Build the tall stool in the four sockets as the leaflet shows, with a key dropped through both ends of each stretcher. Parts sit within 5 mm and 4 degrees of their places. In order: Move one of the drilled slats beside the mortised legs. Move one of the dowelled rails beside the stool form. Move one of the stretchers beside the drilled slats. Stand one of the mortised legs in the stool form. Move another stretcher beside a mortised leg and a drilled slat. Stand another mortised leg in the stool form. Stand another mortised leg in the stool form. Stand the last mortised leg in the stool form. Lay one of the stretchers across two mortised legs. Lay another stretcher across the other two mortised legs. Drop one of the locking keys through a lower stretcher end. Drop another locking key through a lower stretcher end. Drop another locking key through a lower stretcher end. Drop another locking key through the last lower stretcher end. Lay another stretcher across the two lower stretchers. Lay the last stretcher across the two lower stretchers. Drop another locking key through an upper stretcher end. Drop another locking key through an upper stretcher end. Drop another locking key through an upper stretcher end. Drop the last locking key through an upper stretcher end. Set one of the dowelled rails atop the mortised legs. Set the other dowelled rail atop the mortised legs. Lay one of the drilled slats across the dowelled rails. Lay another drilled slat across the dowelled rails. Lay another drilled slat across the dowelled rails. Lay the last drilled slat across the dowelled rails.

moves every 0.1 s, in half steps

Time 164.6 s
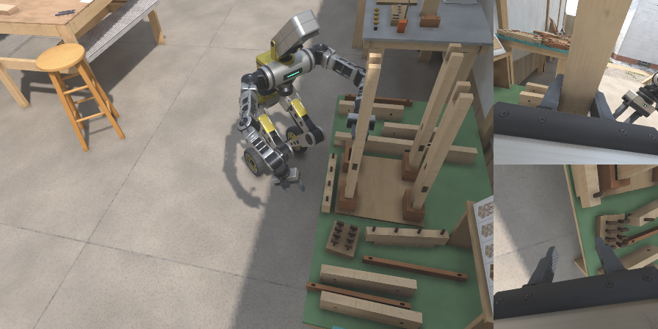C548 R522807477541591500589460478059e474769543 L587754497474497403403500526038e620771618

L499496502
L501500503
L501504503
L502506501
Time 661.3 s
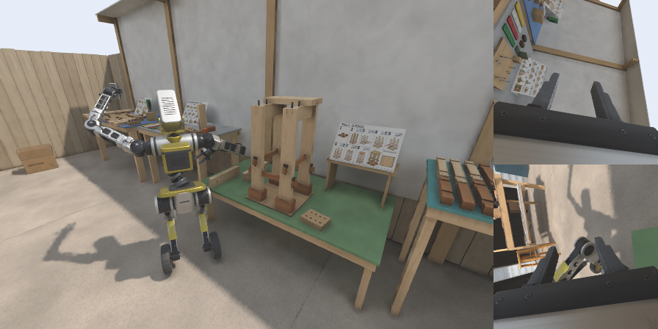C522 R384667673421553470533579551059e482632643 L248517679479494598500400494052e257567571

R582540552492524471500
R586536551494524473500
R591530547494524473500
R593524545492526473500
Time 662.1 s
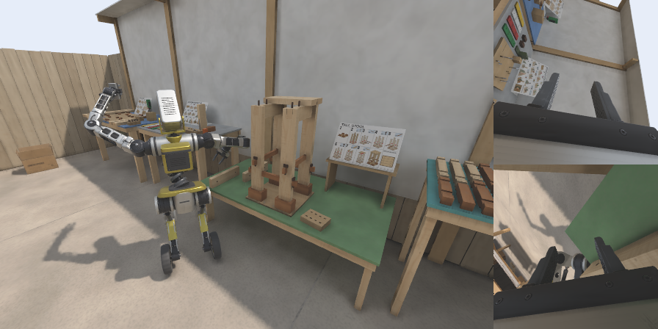C522 R426678694441580490578560519059e491616638 L248517679479494598500400494052e257567571

R602500532492526475500
R602496530494528475500
R602492526494528475500
R605490522492528477500
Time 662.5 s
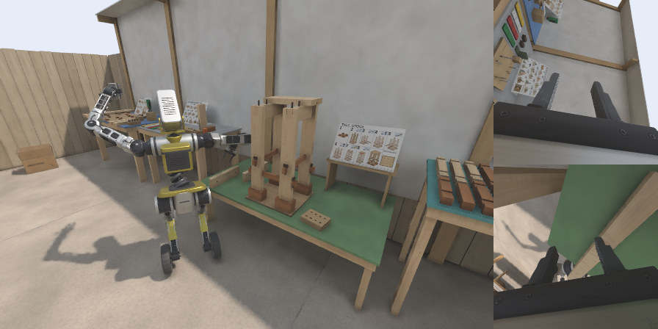C522 R446677700453588496588547501059e493609636 L248517679479494598500400494052e257567571

R605490518494528477500
R605490516494528477500
R603492512494528477500
R602492510494530477500
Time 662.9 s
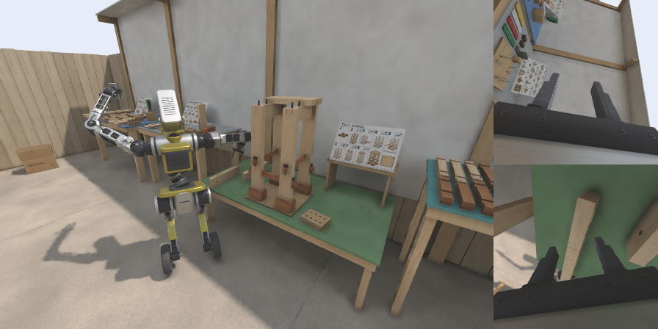C522 R471675704469595500593530477059e495603635 L248517679479494598500400494052e257567571

R602496504494530477500
R602498502494530477500
R600500498494530479500
R599500495496530480500
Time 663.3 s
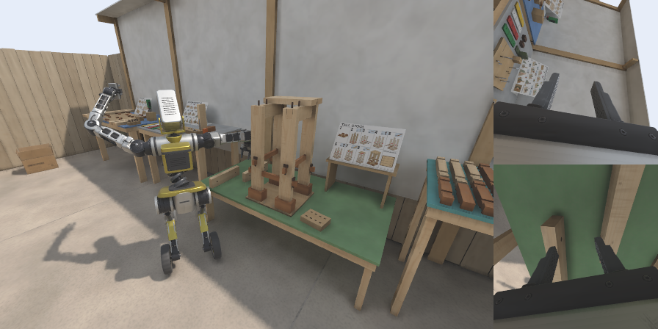C522 R493674704484599501588514455059e495601634 L248517679479494598500400494052e257567571

R597502491496530478500
R593504491496530480500
R575504490497524484500
R555502492499518488500
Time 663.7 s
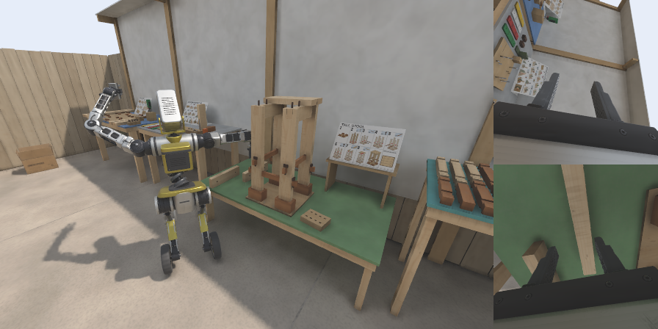C522 R511675702498600500579502439059e495602634 L248517679479494598500400494052e257567571

R529500494499510492500
R508500499
hold
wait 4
R498500500
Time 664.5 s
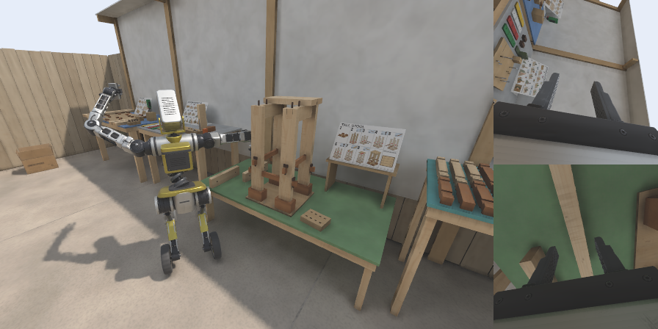C522 R513675701500600500577500436059e495602634 L248517679479494598500400494052e257567571

hold
R500500500
hold
R500504500
R500530500
R500558500
